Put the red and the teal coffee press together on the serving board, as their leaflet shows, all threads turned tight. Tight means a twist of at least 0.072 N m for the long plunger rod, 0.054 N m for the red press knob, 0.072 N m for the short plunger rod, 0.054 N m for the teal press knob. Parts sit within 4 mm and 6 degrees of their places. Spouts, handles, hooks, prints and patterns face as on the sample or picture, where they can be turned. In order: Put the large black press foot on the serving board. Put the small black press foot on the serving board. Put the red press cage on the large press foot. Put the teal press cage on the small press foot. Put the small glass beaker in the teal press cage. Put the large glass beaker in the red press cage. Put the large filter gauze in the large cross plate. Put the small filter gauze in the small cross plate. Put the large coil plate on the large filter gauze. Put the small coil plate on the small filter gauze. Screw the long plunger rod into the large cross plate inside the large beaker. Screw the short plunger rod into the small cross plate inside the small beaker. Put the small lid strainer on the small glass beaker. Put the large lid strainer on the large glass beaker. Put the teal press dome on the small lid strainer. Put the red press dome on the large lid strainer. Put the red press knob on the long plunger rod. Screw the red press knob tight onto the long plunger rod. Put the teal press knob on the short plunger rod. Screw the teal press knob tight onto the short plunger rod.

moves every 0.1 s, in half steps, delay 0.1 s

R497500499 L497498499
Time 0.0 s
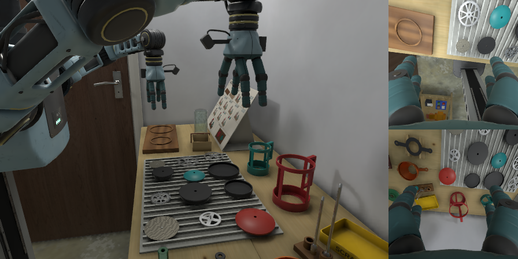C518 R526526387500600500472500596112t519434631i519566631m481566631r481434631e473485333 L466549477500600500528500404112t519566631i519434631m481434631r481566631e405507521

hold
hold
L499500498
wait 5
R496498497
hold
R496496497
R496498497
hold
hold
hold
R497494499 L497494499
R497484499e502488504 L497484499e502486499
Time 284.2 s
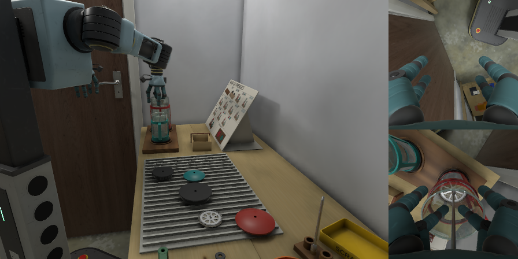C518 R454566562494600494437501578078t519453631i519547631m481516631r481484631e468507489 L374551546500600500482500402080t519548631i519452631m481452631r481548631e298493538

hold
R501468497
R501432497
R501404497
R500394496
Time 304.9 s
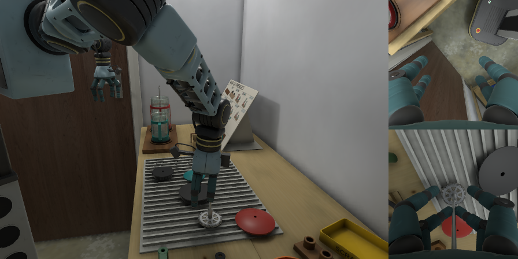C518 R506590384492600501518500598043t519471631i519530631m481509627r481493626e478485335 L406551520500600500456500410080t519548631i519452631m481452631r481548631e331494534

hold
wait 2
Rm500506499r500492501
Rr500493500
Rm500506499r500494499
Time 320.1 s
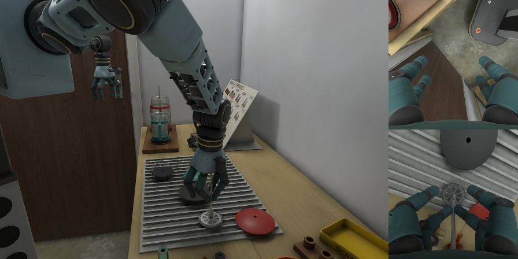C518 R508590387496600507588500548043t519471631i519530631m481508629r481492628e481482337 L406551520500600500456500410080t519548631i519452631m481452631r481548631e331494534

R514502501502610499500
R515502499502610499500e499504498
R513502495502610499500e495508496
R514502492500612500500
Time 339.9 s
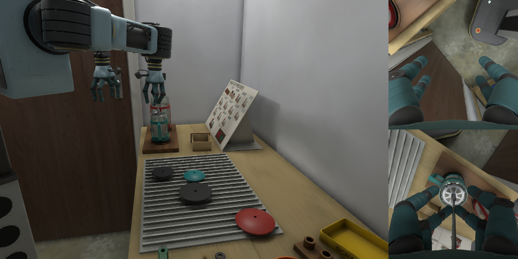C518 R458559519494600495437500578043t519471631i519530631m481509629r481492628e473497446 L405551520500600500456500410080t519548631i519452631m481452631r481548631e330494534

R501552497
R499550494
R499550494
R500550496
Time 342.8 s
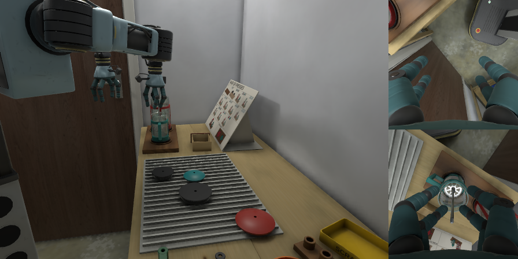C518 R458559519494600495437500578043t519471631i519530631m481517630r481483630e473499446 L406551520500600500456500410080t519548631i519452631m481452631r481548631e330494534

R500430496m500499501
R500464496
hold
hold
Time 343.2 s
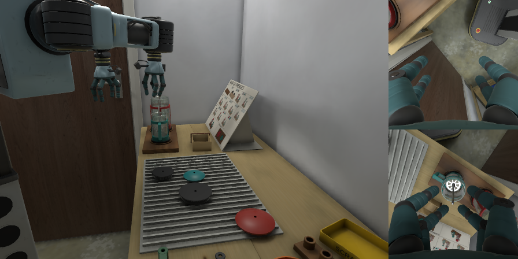C518 R458547519494600495437500578043t519471631i519530631m481516631r481484631e474493446 L405551520500600500456500410080t519548631i519452631m481452631r481548631e330494534

hold
R501470493t500499500i500501500m500515500r500485500
R501448486t500487500i500513500m500527500r500473500
R509462454502496499500t500481500i500519500m500531500r500469500
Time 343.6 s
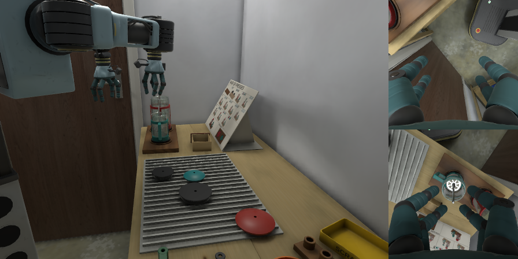C518 R458545519494600494437500578045t519470631i519530631m481522631r481477631e474492446 L406552520500600500456500410080t519548631i519452631m481452631r481548631e330494534

R516500421502494499500
R524538396502492499500
R524560389502492499500
R523570390502490499500
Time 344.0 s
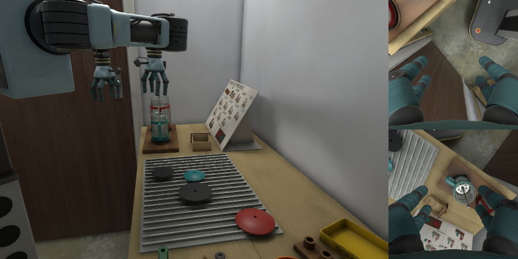C518 R461545506495600496434500575079t519452631i519548631m481548631r481452631e485492437 L406551520500600500456500410080t519548631i519452631m481452631r481548631e330494534

R521574391502488499500
R519574392501488497500
R522574393501488497500
R522576393499488498500
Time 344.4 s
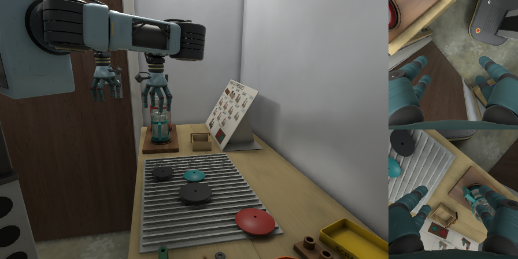C518 R464558488497600498429499571080t519452631i519548631m481549631r481451631e496498421 L406551520500600500456500410080t519548631i519452631m481452631r481548631e330494533

R522576393500488500500
R520574394502488499500
R520574394501488497500
R520574394501490497500
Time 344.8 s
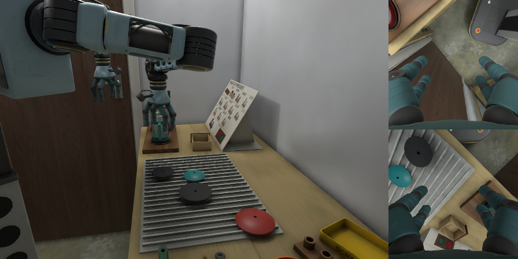C518 R469571470498600499424499566080t519452631i519548631m481549631r481451631e502502405 L406551520500600500456500410080t519548631i519452631m481452631r481548631e330494534

R519572397501490497500
R519570401501490497500
R518566406501492497500
R515558417499494498500
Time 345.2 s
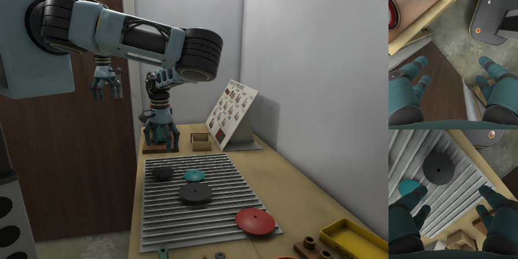C518 R472584452499600500420500561081t519452631i519548631m481549631r481451631e503505388 L406551520500600500456500410080t519548631i519452631m481452631r481548631e330494534

R511546433500496500500
R507528458
R503512480500498500500
hold
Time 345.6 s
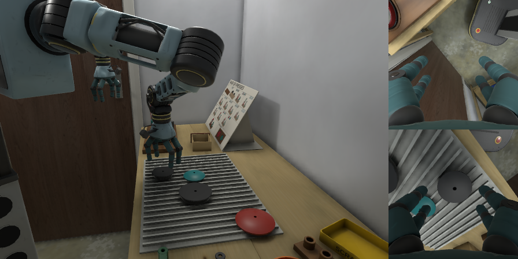C518 R474591442500600500419500559081t519452631i519548631m481549631r481451631e502506377 L406551520500600500456500410080t519548631i519452631m481452631r481548631e330494534

R499500498
hold
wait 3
R498500501
R499500503
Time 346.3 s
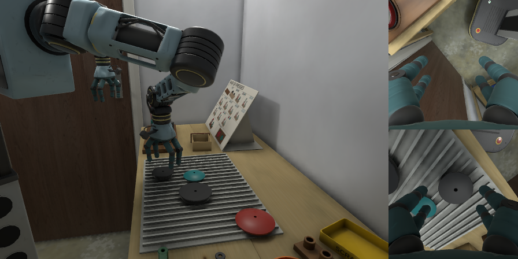C518 R474592442500600500419500558081t519452631i519548631m481549631r481451631e502506377 L406551520500600500456500410080t519548631i519452631m481452631r481548631e330494534

hold
hold
hold
R495508498
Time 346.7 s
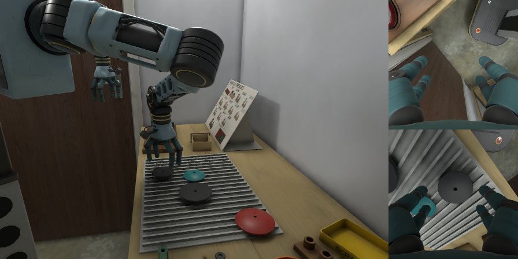C518 R474592442500600500419500559081t519452631i519548631m481549631r481451631e502506377 L406551520500600500456500410080t519548631i519452631m481452631r481548631e330494534

R492516498e501502511
R490524498501500497500
R492524498
R496526497
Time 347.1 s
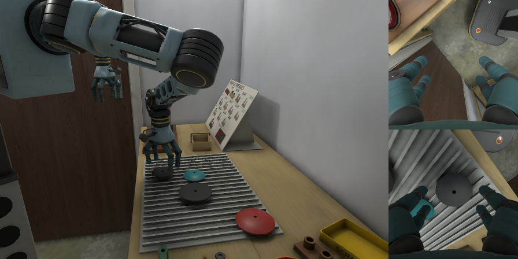C518 R473595442500600500419500558081t519452631i519548631m481549631r481451631e502507379 L406551520500600500456500410080t519548631i519452631m481452631r481548631e330494534

R498528496
R499530498
R499530498
hold
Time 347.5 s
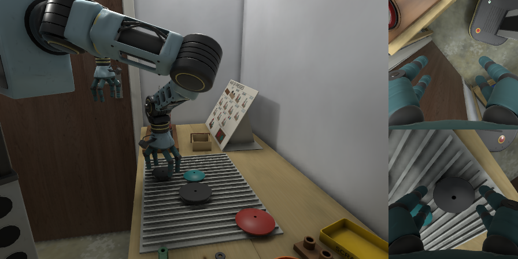C518 R473600442501600500419501558081t519452631i519548631m481549631r481451631e501509380 L406551520500600500456500410080t519548631i519452631m481452631r481548631e330494534

hold
R497502499
hold
hold
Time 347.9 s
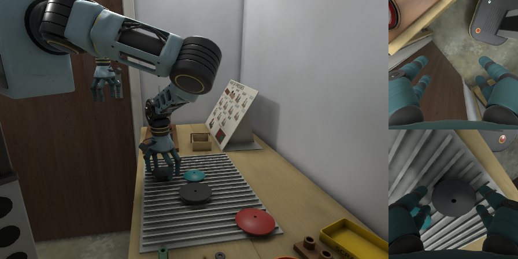C518 R473602442501600500419501559081t519452631i519548631m481549631r481451631e501510381 L406551520500600500456500410080t519548631i519452631m481452631r481548631e330494534

hold
Rt500504500i500496500m500495500r500505500
hold
Rt500504500i500496500m500495500r500505500
Rt500505500i500496500m500495500r500505500
Ri500496500m500495500r500505500
Rt500505500i500496500m500495500r500505500
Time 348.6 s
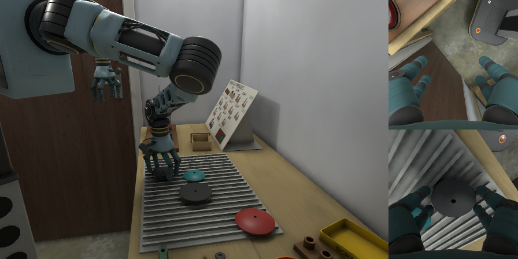C518 R473602442501600500419501558070t519458631i519544631m481543631r481457631e501510381 L406551520500600500456500410080t519548631i519452631m481452631r481548631e330494534

Rt500505500i500495500m500495500r500505500
Rt500505500i500495500m500499500r500500499
Rt500499500i500500499r500499500
Rt500503500i500495500m500494500r500506500
Rt500507499i500490499m500488499r500512499
Rt500509499i500488499m500486499r500514499
Rr500512499
hold
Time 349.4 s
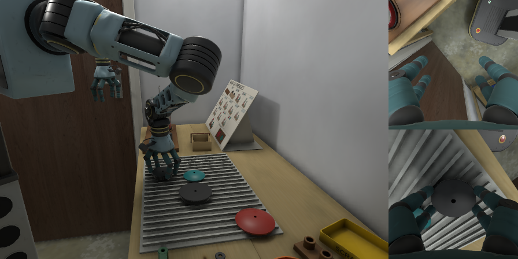C518 R473602442501600500419501558061t519462631i519539631m481540631r481461631e501510381 L406551520500600500456500410080t519548631i519452631m481452631r481548631e330494534

Ri500488499
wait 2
R498468505500502500500
R498438517
R493416542500504500500
R489410567500506500500e510478549
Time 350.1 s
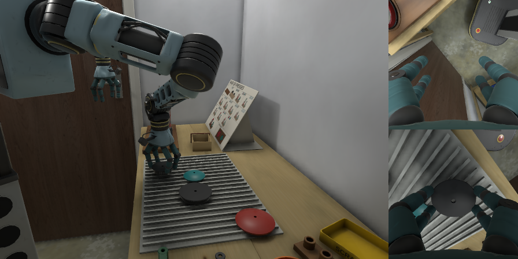C518 R473595444501600500419501559061t519462631i519539631m481540631r481461631e501509380 L406551520500600500456500410080t519548631i519452631m481452631r481548631e330494534

R486410587500508500500e509480572
R484412597500510500500e505480586
R484412602500510500500
R482412603501510502500
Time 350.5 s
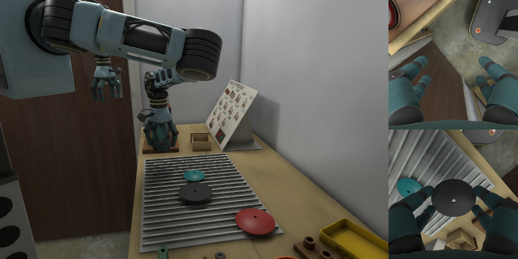C518 R471580459501600500423501563061t519462631i519539631m481540631r481461631e503505391 L406552520500600500456500410080t519548631i519452631m481452631r481548631e331494534

R481412601501510502500
R481414601501512502500
R483414600500512500500
R483414600500512500500
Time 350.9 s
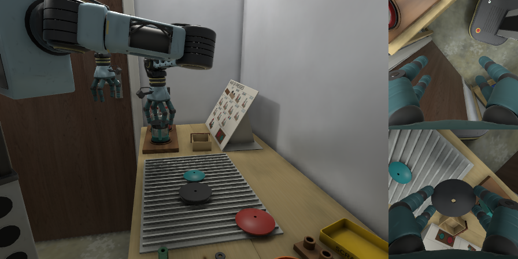C518 R468565477500600499427500568061t519462631i519539631m481540631r481461631e501502406 L406551520500600500456500410080t519548631i519452631m481452631r481548631e330494534

R483414600502512499500
R482416603502512499500
R483424607503510501500
R481434612503510501500
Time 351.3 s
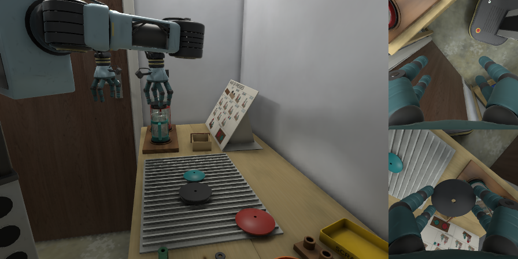C518 R465550495500600499432501573061t519462631i519539631m481540631r481461631e496496423 L406551520500600500456500410080t519548631i519452631m481452631r481548631e330494534

R482452614502508499500
R483466611502508499500
R486492592
R489510565504504498500
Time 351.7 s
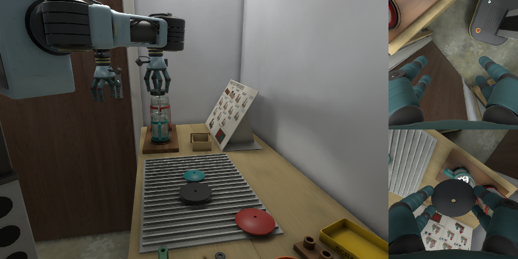C518 R462542515499600498436501577061t519462631i519539631m481540631r481461631e483491439 L406552520500600500456500410080t519548631i519452631m481452631r481548631e330494534

R496516534
hold
R503504501
hold
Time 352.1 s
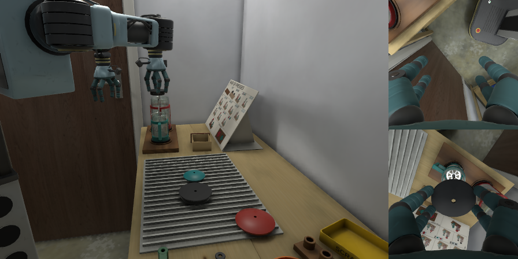C518 R461544522500600499437501578061t519462631i519539631m481540631r481461631e474491446 L405552520500600500456500410080t519548631i519452631m481452631r481548631e330494534

hold
hold
R500512496502500499500
R502524495503500496500
R502534495
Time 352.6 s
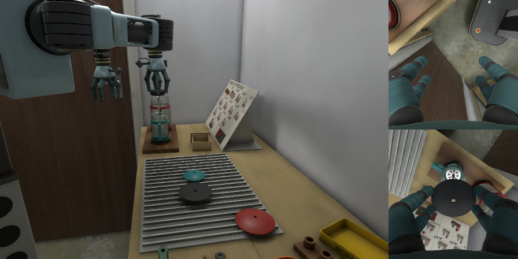C518 R461545522500600500437500578061t519462631i519539631m481540631r481461631e474492446 L405552520500600500456500410080t519548631i519452631m481452631r481548631e330494534

R502534495
R500528496
R500522496
R500518496
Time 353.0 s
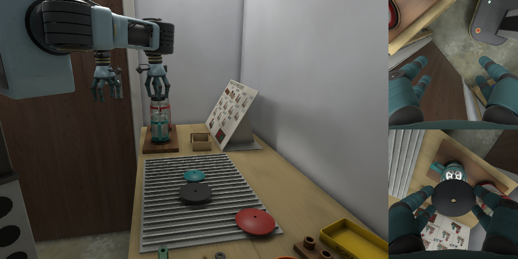C518 R461551522502600501437501578061t519462631i519539631m481540631r481461631e474494446 L406552520500600500456500410080t519548631i519452631m481452631r481548631e330494534

R500516496
hold
R501504497
hold
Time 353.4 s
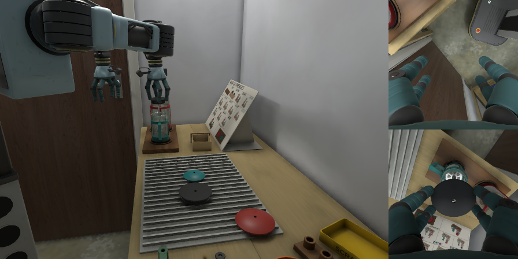C518 R461554522502600501437501578061t519462631i519539631m481540631r481461631e474496446 L405552520500600500456500410080t519548631i519452631m481452631r481548631e330494534

hold
hold
hold
R500498496
R501498493
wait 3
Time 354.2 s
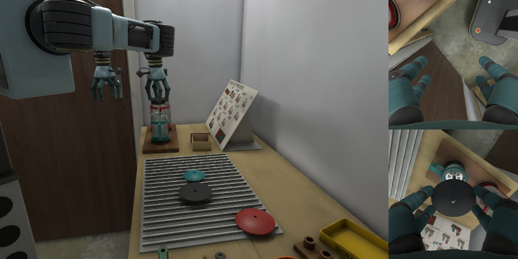C518 R461554521502600501437501577061t519462631i519539631m481540631r481461631e475496445 L405552520500600500456500410080t519548631i519452631m481452631r481548631e330494534

hold
R499514498
R499528498
R499540498
R498542496
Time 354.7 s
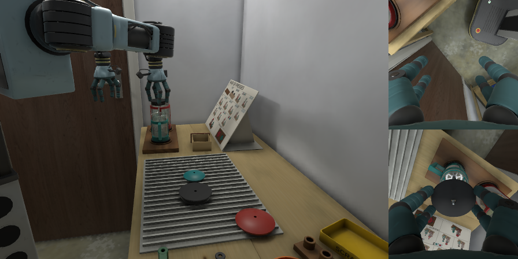C518 R461556521502600501437501578061t519462631i519539631m481540631r481461631e474497446 L405552520500600500456500410080t519548631i519452631m481452631r481548631e330494534

R498544496500500500500
R500542496
R501538497
R500532496
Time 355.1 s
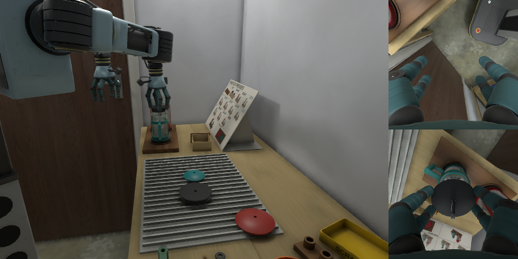C518 R461564522502600500437501578061t519462631i519539631m481540631r481461631e473500446 L406552520500600500456500410080t519548631i519452631m481452631r481548631e330494534

R501528497
R500524496
R498516496
hold
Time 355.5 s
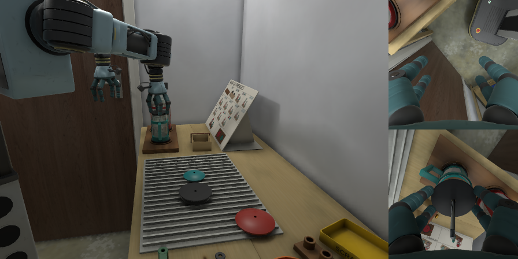C518 R461569522502600500437501578061t519462631i519539631m481540631r481461631e472503446 L406552520500600500456500410080t519548631i519452631m481452631r481548631e330494534

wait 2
Rt499505500i501491500m501490500r501509500
Rt500502500i500497500m500497500r500503500
Rt500499500i500501500m500501500r500499500
Rt500497500i500503500m500503500r500497500
Rt500495500i500505500m500505500r500495500
Rt500490500i500509500m500509500r500491500
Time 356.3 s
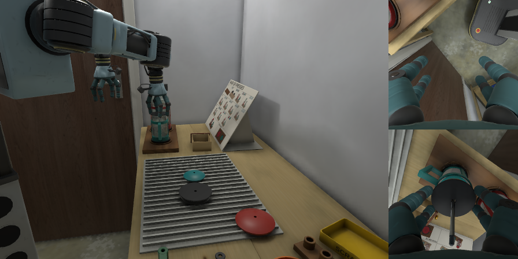C518 R461570522502600500437501578064t519460631i519541631m481542631r481459631e472503446 L406552520500600500456500410080t519548631i519452631m481452631r481548631e330494534

Rt500493500i500506500m500505500r500494500
hold
hold
hold
R500466496t500488500i500512500m500512500r500488500
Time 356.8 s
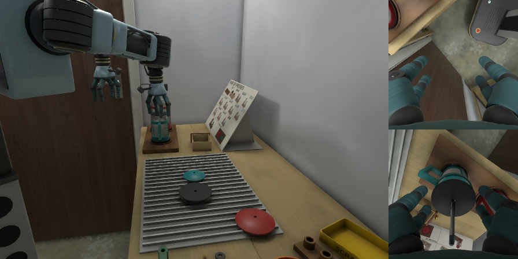C518 R461570522502600500437501578079t519452631i519548631m481548631r481452631e472503446 L405552520500600500456500410080t519548631i519452631m481452631r481548631e330494534

R502432495t500486500i500514500m500514500r500486500
R504398491
R514384483500502500500
R534392461500504500500
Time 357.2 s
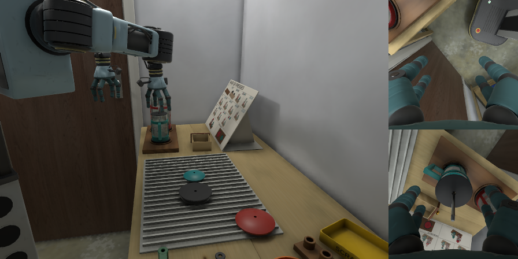C518 R461561521502600501437501578104t519439631i519560631m481560631r481440631e474499445 L406552520500600500456500410080t519548631i519452631m481452631r481548631e330494534

R557410437498506501500
R577442415498506501500
R588468403498506501500
R589494395498506501500
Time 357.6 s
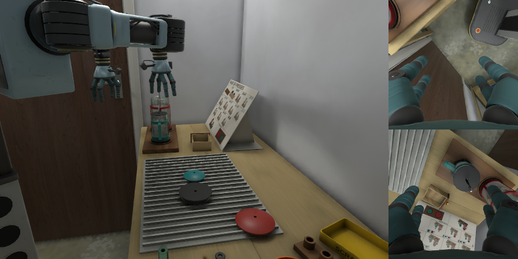C518 R469545513502600501439501579107t519438631i519562631m481562631r481438631e485492437 L405552520500600500456500410080t519548631i519452631m481452631r481548631e330494534

R585510393498508501500
R579528389498508501500
R572542389498508501500
R565554388498508501500
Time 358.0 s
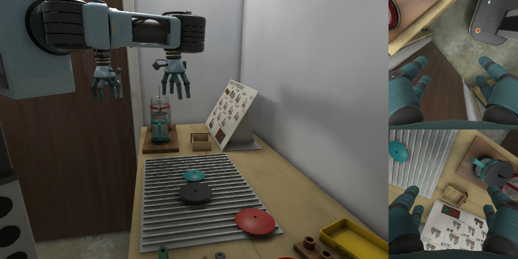C518 R484545495502600501442500582107t519438631i519562631m481562631r481438631e498493419 L406551520500600500456500410080t519548631i519452631m481452631r481548631e330494534

R558562387498510501500
R550566387498510501500
R545566385498508501500e512514396
R538566384498508501500e505510395
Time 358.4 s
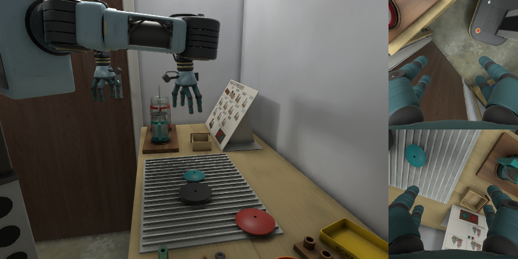C518 R495556476501600501447500585107t519438631i519562631m481562631r481438631e504497400 L406551520500600500456500410080t519548631i519452631m481452631r481548631e330494534

R531566384498508501500e498508394
R525566382498508501500e491508398
R521564382498508501500e485500401
R514564379498508501500e479496402
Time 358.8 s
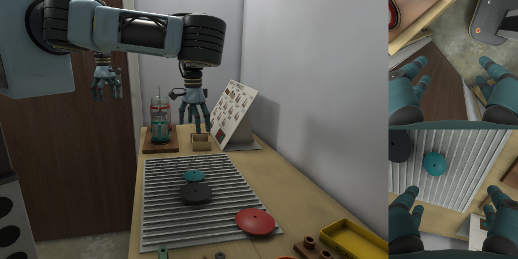C518 R501567456501600501451500587107t519438631i519562631m481562631r481438631e504498381 L406551520500600500456500410080t519548631i519452631m481452631r481548631e330494534

R510562379498508501500
R503562378500508500500
R498560378500508500500
R493558381
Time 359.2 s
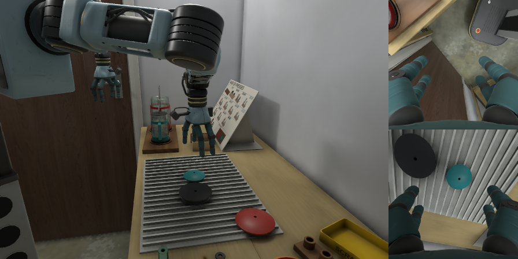C518 R504579435501600500455500589107t519438631i519562631m481562631r481438631e499498363 L406551520500600500456500410080t519548631i519452631m481452631r481548631e330494534

R492554388498506501500
R491548403
R492538422498504501500
R494524451
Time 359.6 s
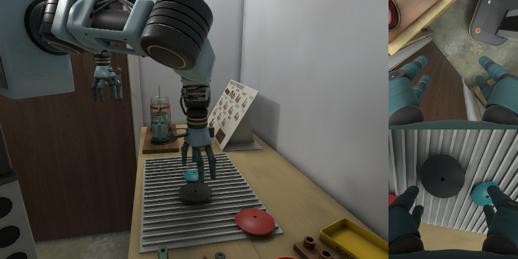C518 R503589416500600500458500591107t519438631i519562631m481562631r481438631e493495350 L406551520500600500456500410080t519548631i519452631m481452631r481548631e330494534

R497510477
hold
hold
hold
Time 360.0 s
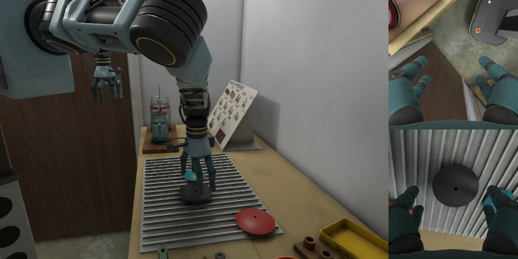C518 R502592410500600500459500591107t519438631i519562631m481562631r481438631e491494347 L406551520500600500456500410080t519548631i519452631m481452631r481548631e331494534

hold
hold
R496498502
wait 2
R498500501
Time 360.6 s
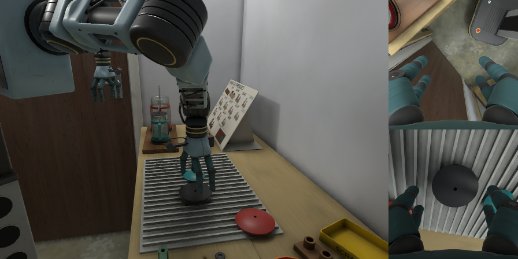C518 R502592410500600500459500591107t519438631i519562631m481562631r481438631e491494348 L406551520500600500456500410080t519548631i519452631m481452631r481548631e331494534

hold
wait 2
R496508500
R493516499
R491522500
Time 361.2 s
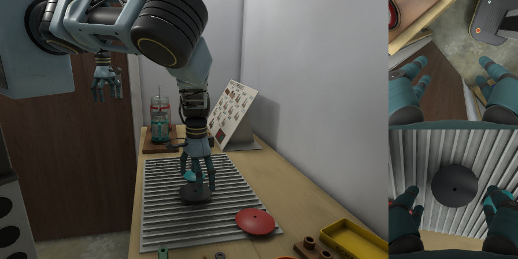C518 R502593410500600500459500591107t519438631i519562631m481562631r481438631e491494348 L406551520500600500456500410080t519548631i519452631m481452631r481548631e331494534

R493524499502500499500
R495526498
R497528499
R497530499
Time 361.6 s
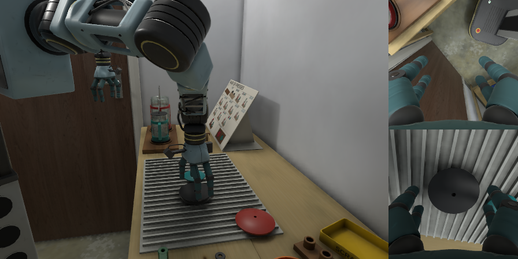C518 R501597410500600500459500591107t519438631i519562631m481562631r481438631e492496349 L406551520500600500456500410080t519548631i519452631m481452631r481548631e331494534

R497528499
R499520498
hold
hold
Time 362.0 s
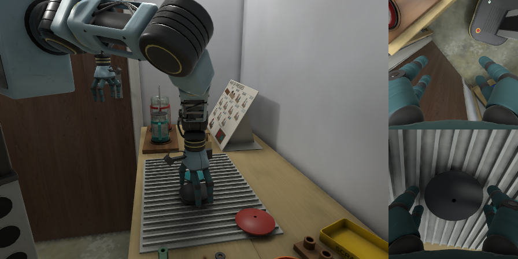C518 R501602410500600500459500591107t519438631i519562631m481562631r481438631e493497352 L406551520500600500456500410080t519548631i519452631m481452631r481548631e331494534

hold
Rt500505500i500495500m500495500r500505500
hold
Rt500505500i500495500m500495500r500505500
Rt500505500i500495500m500496500r500505500
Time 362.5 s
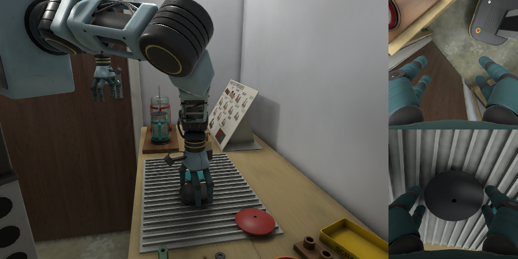C518 R501602410500600500459500591099t519443631i519557631m481558631r481442631e493498352 L406551520500600500456500410080t519548631i519452631m481452631r481548631e331494534

Rt500505500i500495500m500496500r500505500
Rt500505500i500496500m500496500r500505500
Rt500505500i500496500m500496500r500505500
Rt500501500i500498500m500499500r500502500
Rt500504501i500492501m500493501r500507501
